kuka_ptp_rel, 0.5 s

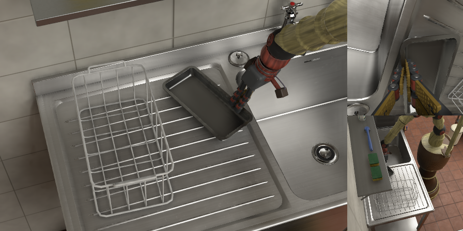R joints -6 22 42 79 34 30 -44, 658 146 35, 15 29 -94, -38 90 22, 3. Torso joints 302. Camera -269 656 1350, 57 -19 -80, -31 -95 1

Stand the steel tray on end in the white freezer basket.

PTP_REL {A1 0.83, A2 -4.83, A3 -0.67, A4 3.61, A5 -1.59, A6 1.82, A7 1.09}
GRIP(0.5)
